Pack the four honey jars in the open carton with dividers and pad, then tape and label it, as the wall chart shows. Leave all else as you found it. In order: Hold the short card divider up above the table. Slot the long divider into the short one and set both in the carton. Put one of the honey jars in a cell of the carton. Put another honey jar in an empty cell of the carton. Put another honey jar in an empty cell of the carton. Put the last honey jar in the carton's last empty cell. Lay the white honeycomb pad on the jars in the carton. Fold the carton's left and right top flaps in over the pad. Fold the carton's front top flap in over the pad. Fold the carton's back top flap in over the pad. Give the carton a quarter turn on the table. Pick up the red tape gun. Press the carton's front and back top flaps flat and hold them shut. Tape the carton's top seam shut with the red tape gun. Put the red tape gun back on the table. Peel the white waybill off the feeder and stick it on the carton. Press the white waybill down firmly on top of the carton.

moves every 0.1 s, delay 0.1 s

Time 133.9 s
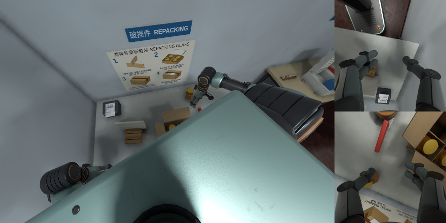C565 R555667351504600499432502426065t500458645i512541646m488540646e608598296 L423661236500600499407499464055t500536645i512465646m488465647e456623167

R497513565501502500500
R495514564501503501500
R494516559501503502500
R494519553
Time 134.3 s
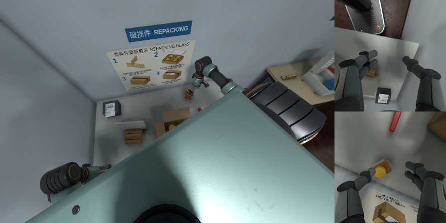C565 R554674378501600499429500429065t500458645i512541646m488540646e587610307 L423661236500600499407499464055t500536645i512465646m488465647e457623167

R495520540502501501500
R496519523502501501500
R499514509
R499506501
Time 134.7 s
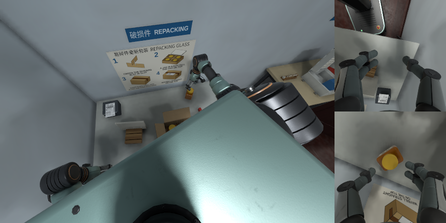C565 R552682390499600500428499430065t500458645i512541646m488540646e574610314 L423661235500600499407499464055t500536645i512465646m488465647e457623167

hold
hold
R499500499
hold
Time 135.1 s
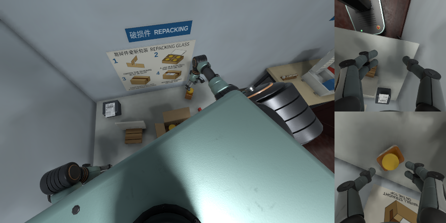C565 R552682390500600500428500430065t500458645i512541646m488540646e573611314 L423661236500600499407499464055t500536645i512465646m488465647e457623167

hold
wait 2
R500498498
hold
hold
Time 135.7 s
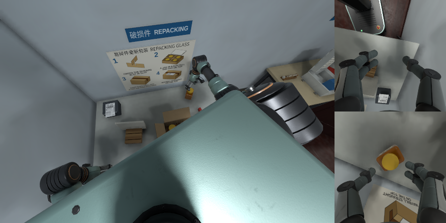C565 R552682390500600500428500430065t500458645i512541646m488540646e573611314 L423661236500600499407499464055t500536645i512465646m488465647e457623167

R500498499
hold
R500499499
R500505499
R500512499
R500519499
R500522499t500501500i500499500m500499500
